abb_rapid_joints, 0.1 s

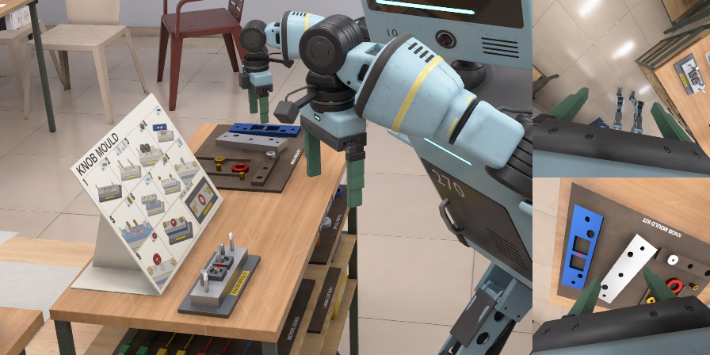R joints 107 115 -80 80 96 -90 151, 195 -763 100, 1 1 -100, 10 99 1, 74. L joints 150 32 -85 79 -66 114 -127, 508 200 365, 1 0 -100, 0 -100 0, 110. Torso joints 387. Base. Camera 1074 1230 920, -37 -83 -42, -90 43 -5
T_ROB_R: MoveAbsJ [106.9,114.9,-80.3,79.9,95.6,-90.0,151.2], vmax, fine, tool0;
T_ROB_R: g_MoveTo 74.4;
T_ROB_L: MoveAbsJ [149.5,32.2,-85.4,79.2,-66.4,114.4,-126.6], vmax, fine, tool0;
T_ROB_L: g_MoveTo 110.0;
Set_torso [387.1];
Set_base [0.0,0.0,0.0];

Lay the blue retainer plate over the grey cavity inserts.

T_ROB_R: MoveAbsJ [105.6,113.1,-80.3,69.0,96.2,-89.6,158.6], vmax, fine, tool0;
Set_base [-0.1,-0.1,0.0];
